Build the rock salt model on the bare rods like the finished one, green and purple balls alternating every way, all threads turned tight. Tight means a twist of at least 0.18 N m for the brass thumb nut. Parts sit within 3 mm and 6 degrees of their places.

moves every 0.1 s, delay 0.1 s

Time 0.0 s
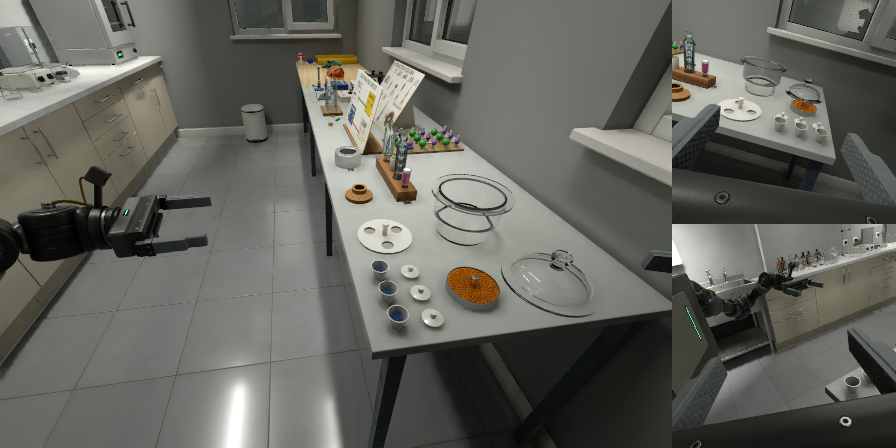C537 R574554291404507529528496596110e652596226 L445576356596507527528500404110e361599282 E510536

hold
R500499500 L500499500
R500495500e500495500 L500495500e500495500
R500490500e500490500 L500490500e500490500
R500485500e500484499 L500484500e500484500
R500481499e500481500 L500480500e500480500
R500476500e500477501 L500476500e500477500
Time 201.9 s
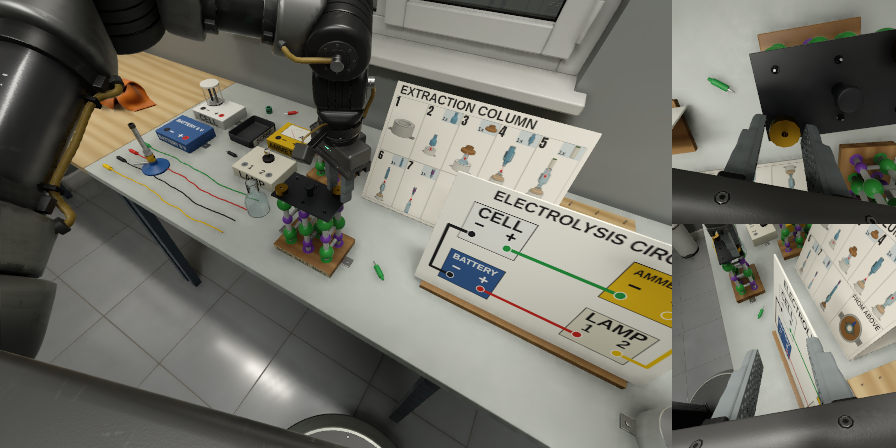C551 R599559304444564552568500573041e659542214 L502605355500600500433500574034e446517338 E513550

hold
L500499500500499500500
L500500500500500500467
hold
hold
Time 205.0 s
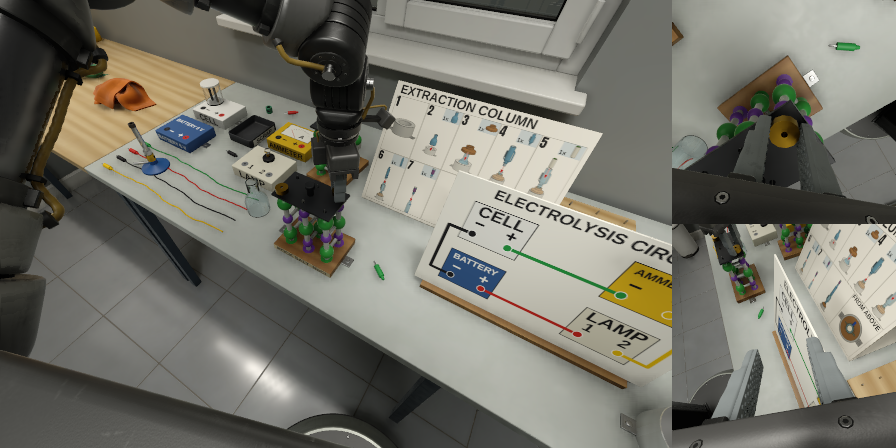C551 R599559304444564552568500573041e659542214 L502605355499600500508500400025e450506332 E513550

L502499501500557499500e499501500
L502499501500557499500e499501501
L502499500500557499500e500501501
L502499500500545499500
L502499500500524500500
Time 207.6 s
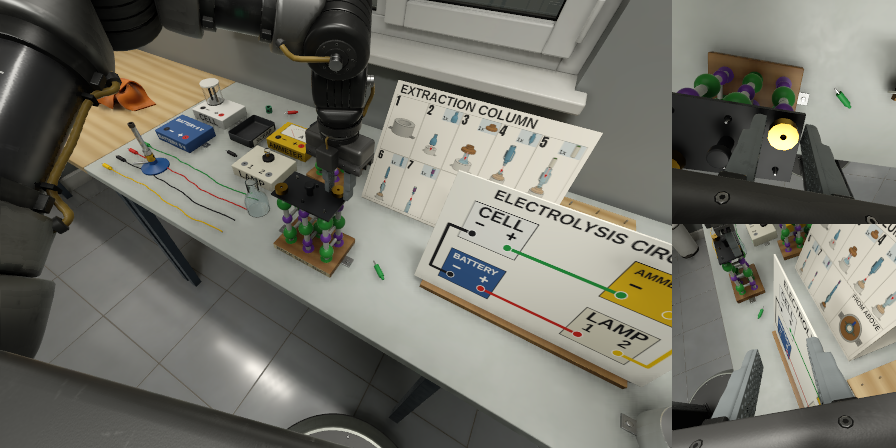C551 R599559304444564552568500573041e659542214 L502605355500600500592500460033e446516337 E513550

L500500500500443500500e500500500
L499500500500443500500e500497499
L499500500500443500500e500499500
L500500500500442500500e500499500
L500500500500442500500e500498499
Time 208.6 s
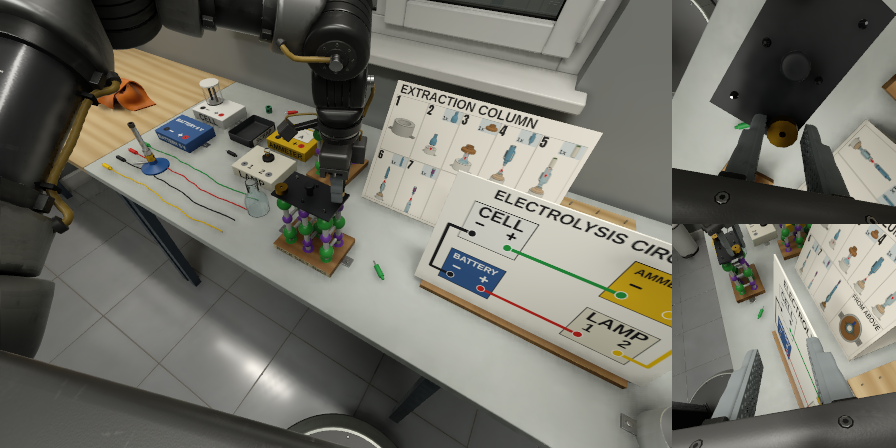C551 R599559304444564552568500573041e659542214 L502605355500600500497500600033e446516337 E513550

L500499500500443500500
L499500500500442500500e500502501
L499500500500454500500
L500500500500476500500
hold
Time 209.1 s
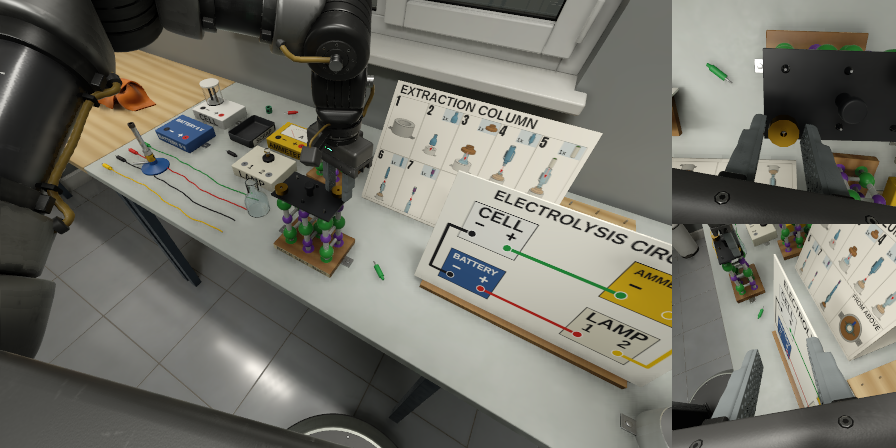C551 R599559304444564552568500573041e659542214 L502605355500600500420500560033e446517337 E513550

hold
L499500500500500500467
hold
hold
hold
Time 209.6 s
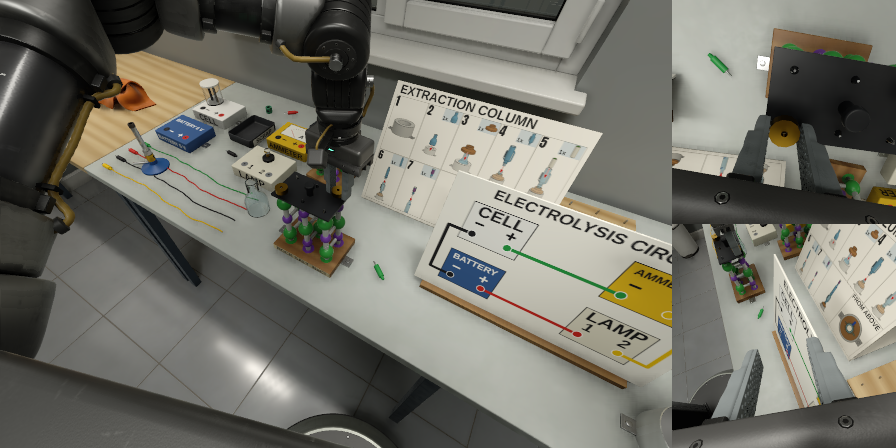C551 R599559304444564552568500573041e659542214 L502605355500600500419500558025e445517337 E513550

L500500500500512500500e502494497
L500500500500534500500
L500500500500550500500
L500500500500556500500
L499500500500557500500e505487494
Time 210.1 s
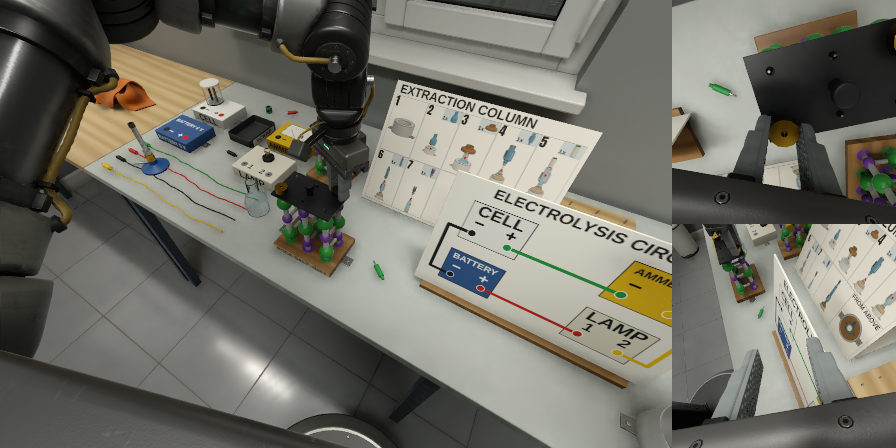C551 R599559304444564552568500573041e659542214 L502605355500600500456500590025e446514336 E513550

L499500501500557500500
L499500501500558500500
L499500501500558500500
L499500501500558500500e507487492
L499500502500558500500
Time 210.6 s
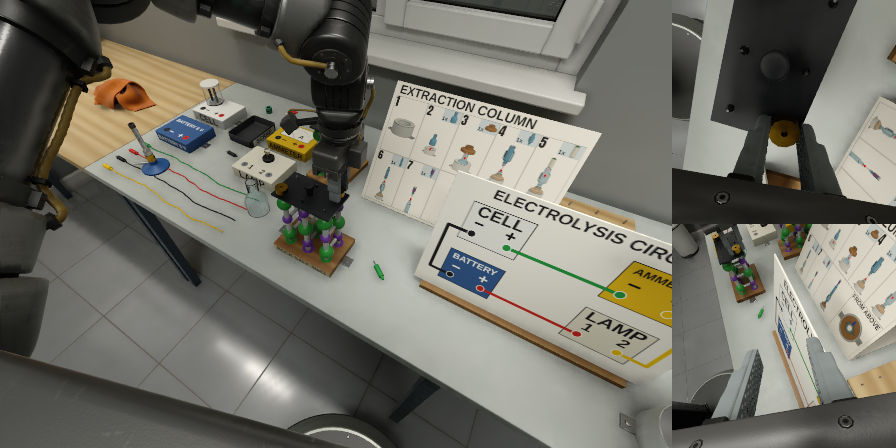C551 R599559304444564552568500573041e659542214 L502605355500600500553500585025e449509334 E513550

L499499502500557500500e503495497
L500499502501558500500e500500500
L500499503501557500500e500501501
L500499503501558500500
L500499503500557500500e500499499
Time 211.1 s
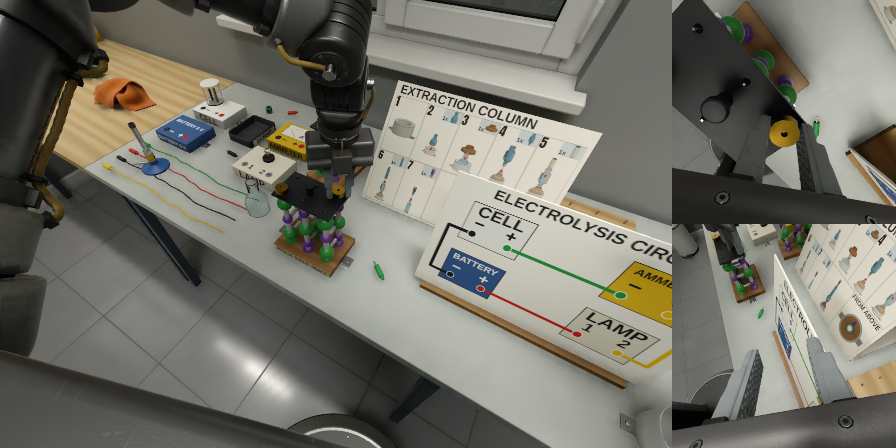C551 R599559304444564552568500573041e659542214 L502605355500600500600500491025e450507332 E513550

L501499503500558500500
L501499503500558500500e499501500
L501499503501558499500
L502499502501557499500e497502502
L502499502500557499500
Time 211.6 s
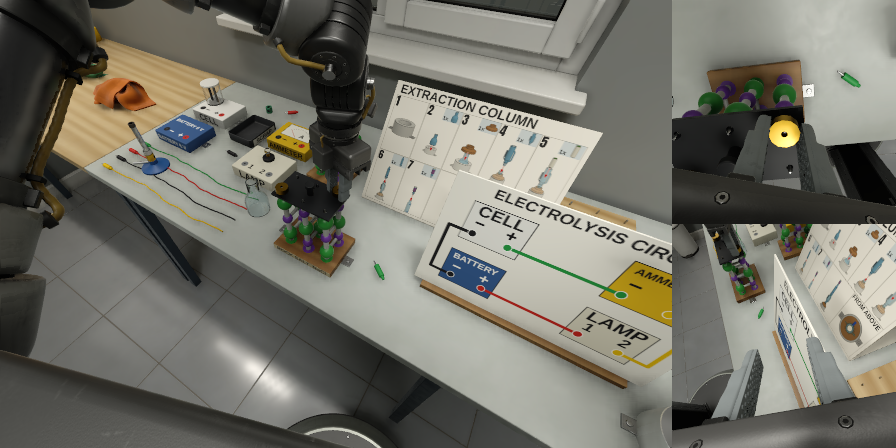C551 R599559304444564552568500573041e659542214 L502605355499600500554500416025e451506332 E513550

L502499502500558499500e498501501
L502499502500558499500
L502499501500558499500e498502501
L502499501500558499500
L502499501500558499500e498502502
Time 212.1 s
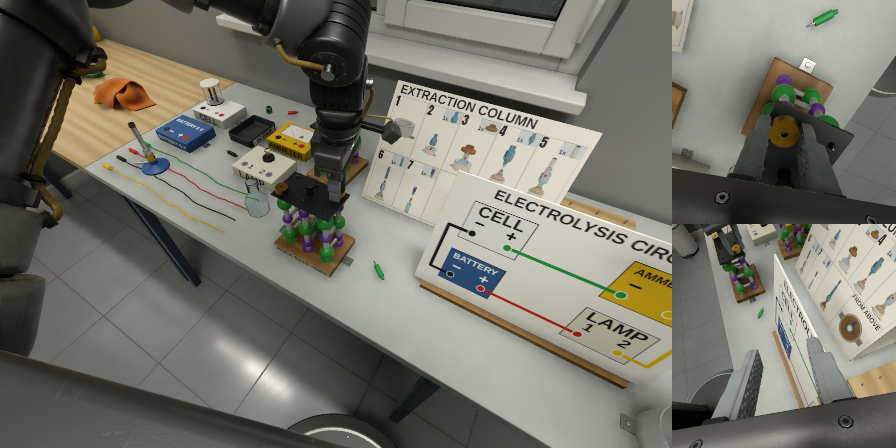C551 R599559304444564552568500573041e659542214 L501605355500600500458500409025e450506331 E513550

L502499500500557499500
L502499500500546500500
L502499500500525500500
hold
hold
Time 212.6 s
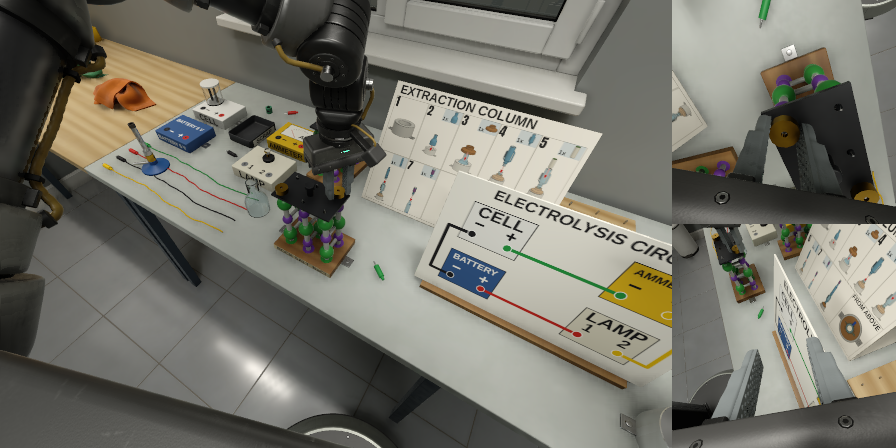C551 R599559304444564552568500573041e659542214 L502605355500600500409500459025e451505331 E513550

hold
L501499500500500500510
L501499500500500500508
hold
hold
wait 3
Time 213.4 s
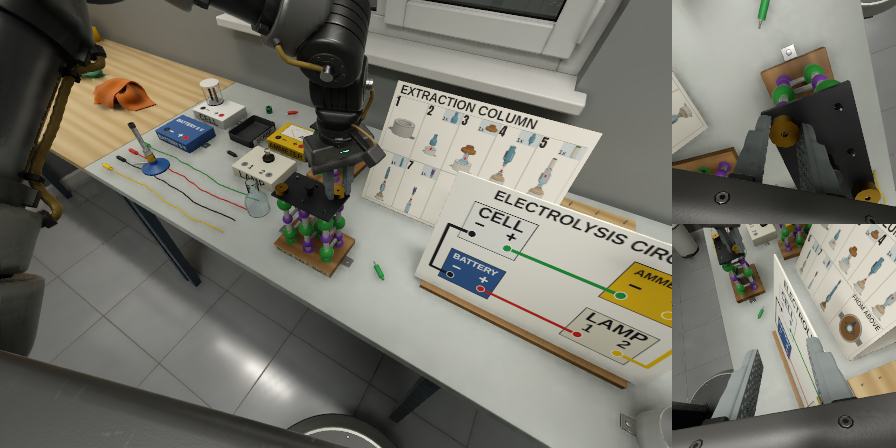C551 R599559304444564552568500573041e659542214 L502605355500600500408500460031e451505331 E513550

hold
L500500500500487500500
L500500500500466500500
L500500500500450499500
L500500500500443499500
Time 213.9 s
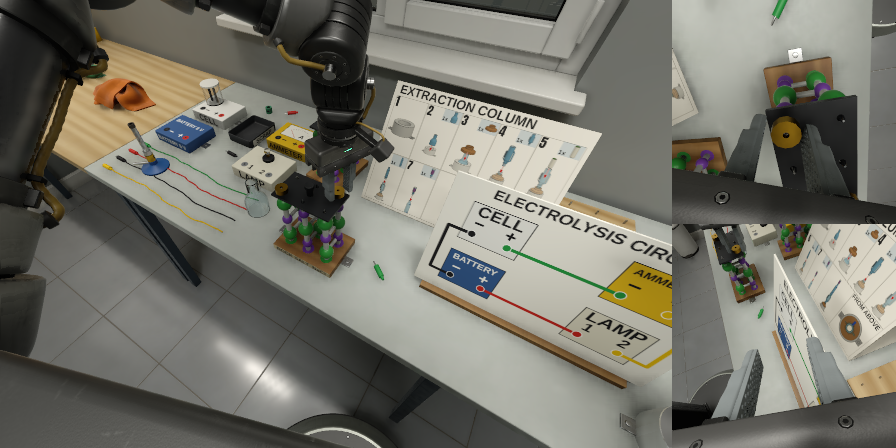C551 R599559304444564552568500573041e659542214 L502605355500600500431500428033e449507332 E513550

L499500500500442500500
L499500500500442500500
L500500500500443500500
L500500500500443500500
L500500500500442500500
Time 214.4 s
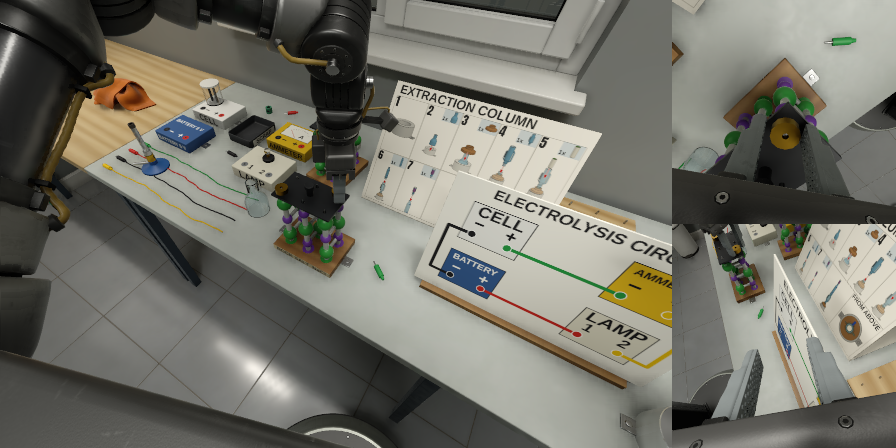C551 R599559304444564552568500573041e659542214 L502605355500600500515500401033e447512335 E513550

L500500500500442500500e498509504
L500500499500443500500
L500500499500443500500e501500500
L500500500500443500500
L500500500500443500500e502496498
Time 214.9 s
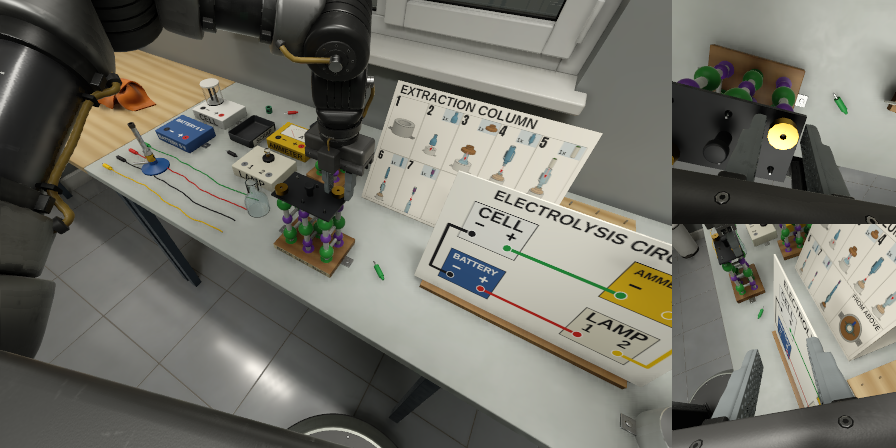C551 R599559304444564552568500573041e659542214 L502605355500600500591500459033e446517337 E513550

L500500500500442500500
L499499500500442501500e501502501
L499500500500442500500e501500500
L500500500500442500500
L500500499500442500500e501498499
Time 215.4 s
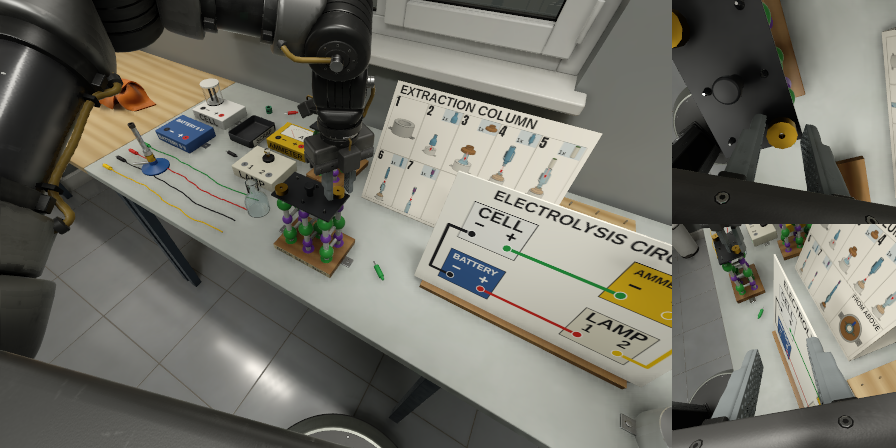C551 R599559304444564552568500573041e659542214 L502605355500600500577500564033e446517337 E513550

L500500500500442500500e501500500
L500500500500442500500e500500500
L500500500500443500500e500498499
L499500500500443500500
L500500500500442500500e500498499
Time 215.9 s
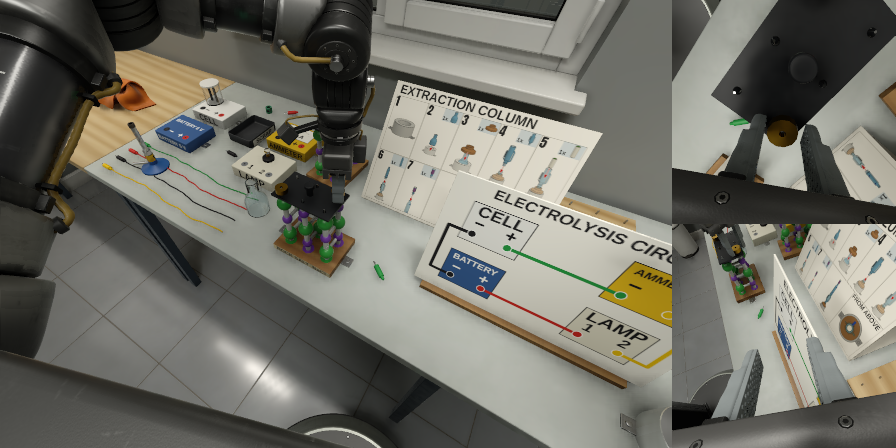C551 R599559304444564552568500573041e659542214 L502605355500600500498500600033e446516337 E513550

L500500500500442500500
L500499500500442500500e499503501
L500500499500454500500e499502501
L499500500500476500500
L500500500500493500500
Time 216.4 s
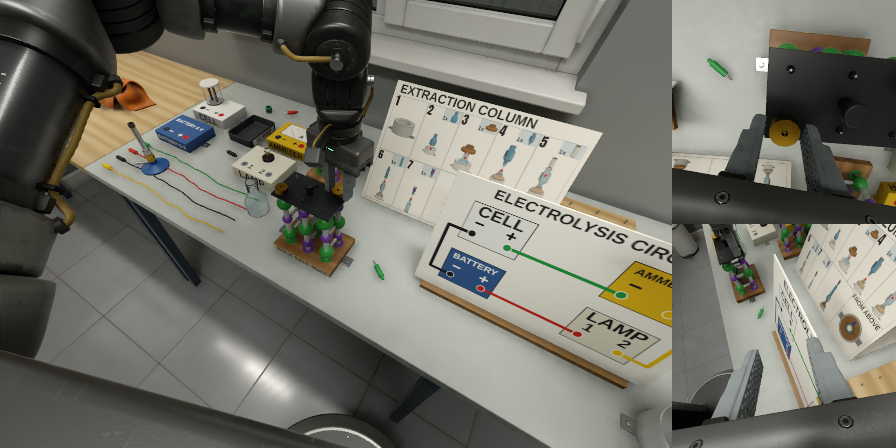C551 R599559304444564552568500573041e659542214 L502605355500600500419500559033e446517337 E513550

L500500500
L500500500500500500467
hold
hold
hold
hold
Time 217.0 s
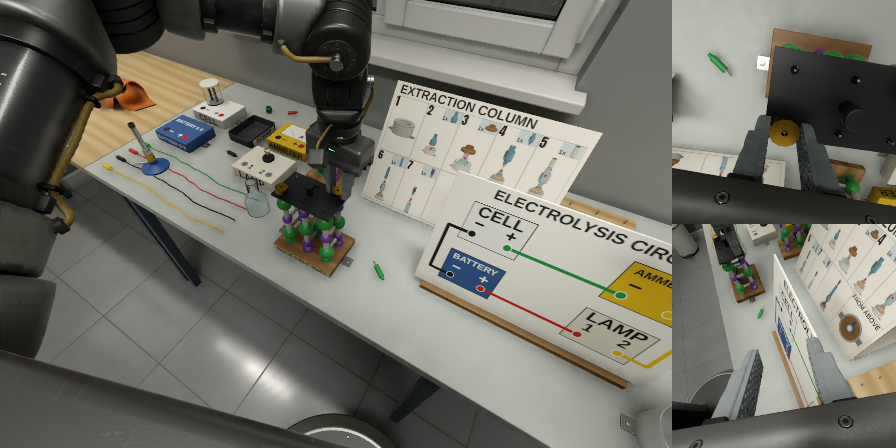C551 R599559304444564552568500573041e659542214 L502605355500600500419500558024e446517337 E513550

hold
L500500500500512500500
L500500500500534500500
L500500500500551500500e503489495
L499500500500557500500
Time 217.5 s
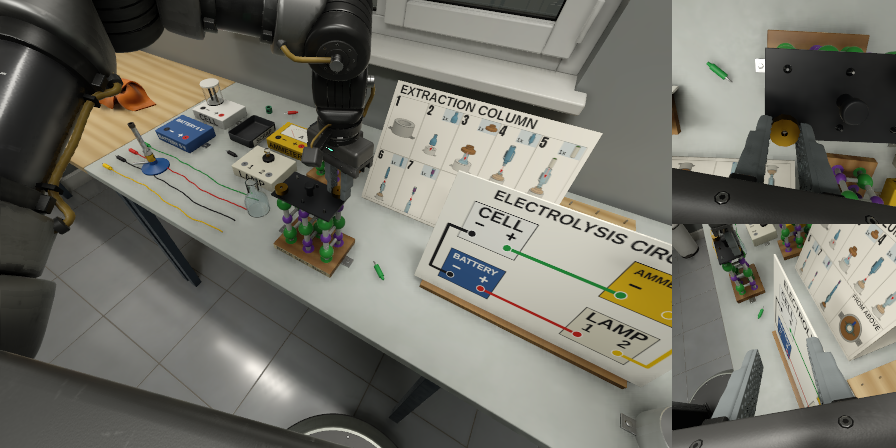C551 R599559304444564552568500573041e659542214 L502605355500600500439500579023e446515337 E513550

L499500500500557500500
L499500500500557500500
L499500501500558500500e505487493
L499499501500557500500
L499499502500558500500
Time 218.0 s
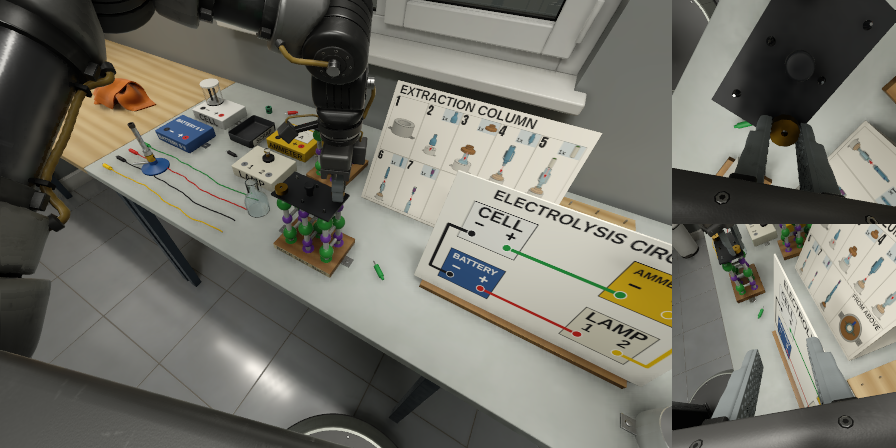C551 R599559304444564552568500573041e659542214 L502605355500600500525500597023e448511334 E513550

L499499502500557500500
L499499502500558500500
L499499502500558500500e504495497
L500499503500557500500e501500500
L500499503500557500500
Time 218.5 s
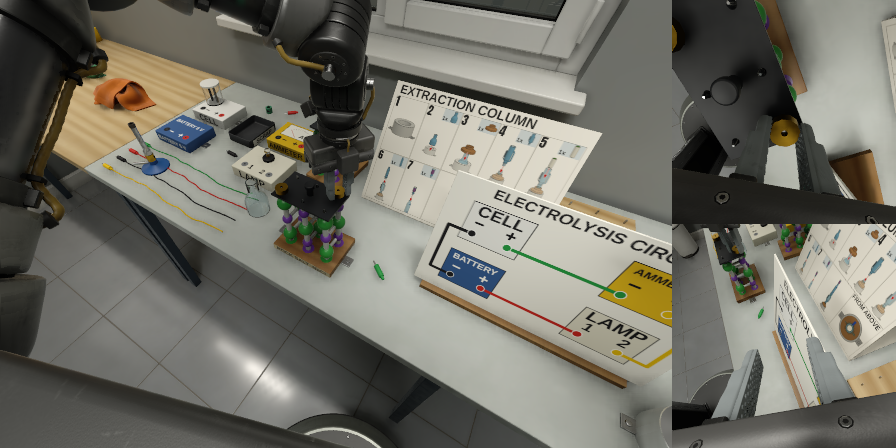C551 R599559304444564552568500573041e659542214 L502605355500600500595500531023e450507332 E513550

L500499503501558500500e500501500
L501499503501558500500
L501499503501558500500e500498499
L501499503501558499500e500499500
L502499503500557499500e499500501
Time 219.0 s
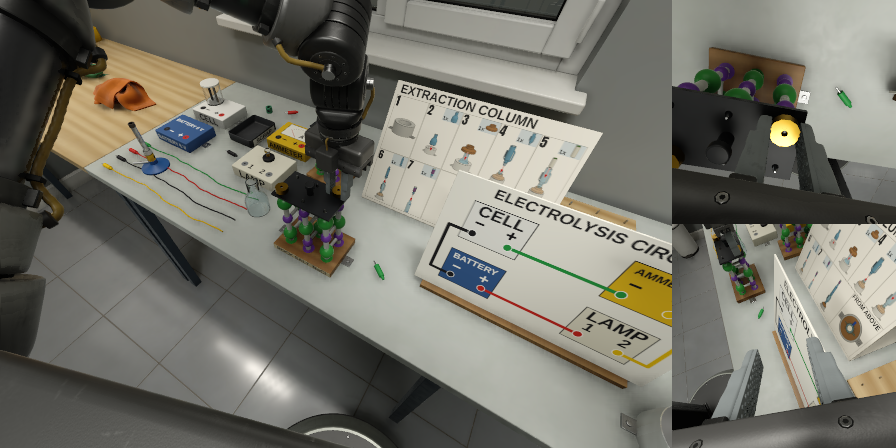C551 R599559304444564552568500573041e659542214 L502605355499600500577500436023e450506332 E513550

L502499502500557499500e500500500
L502499502500558499500e500500500
L502499502500558499500e499501500
L503499501500558499500e499501501
L503499501500558499500e499501501
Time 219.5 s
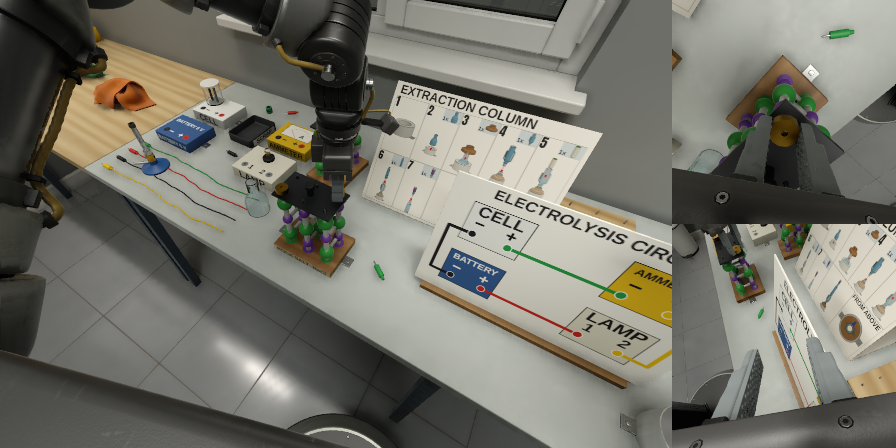C551 R599559304444564552568500573041e659542214 L501605355499600500487500401023e450506332 E513550

L503499501499559499500e500500500
L502499500499558499500e500501500
L502499500500545500500
L502499500500525500500
hold
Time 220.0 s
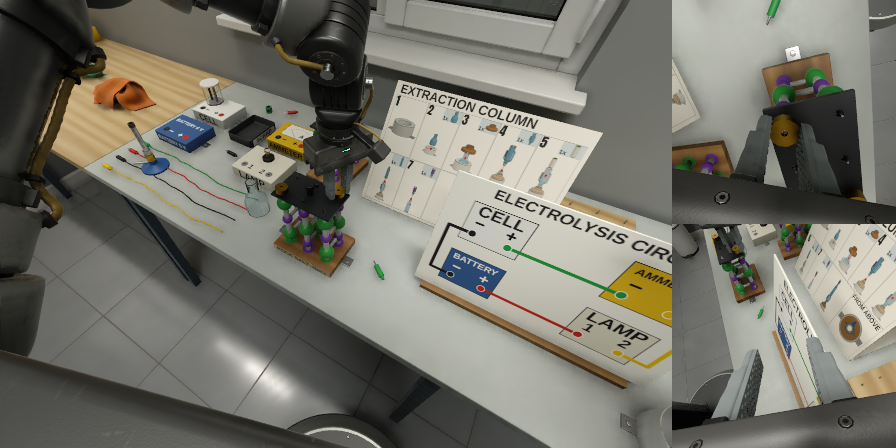C551 R599559304444564552568500573041e659542214 L502605355500600500410500457023e450506331 E513550

hold
hold
L502499500500499500510
hold
hold
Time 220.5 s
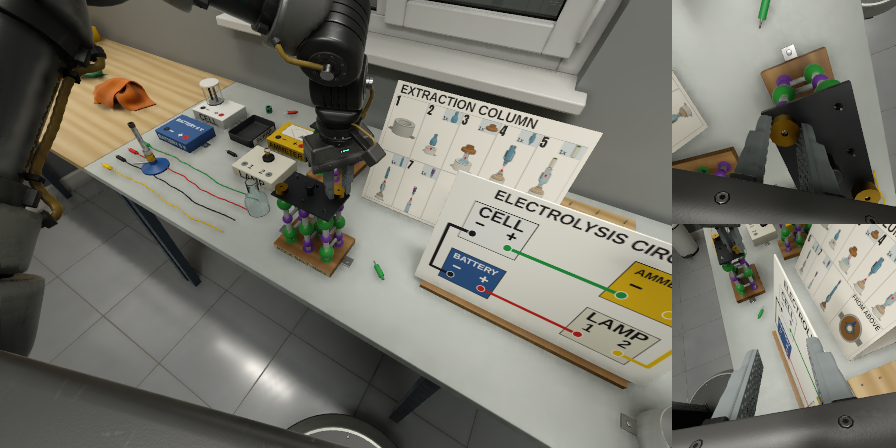C551 R599559304444564552568500573041e659542214 L502605355500600500409500459031e450506331 E513550

hold
L499500499500488500500
L499500499500467500500
L500500500500450500500
L500500501500443500500
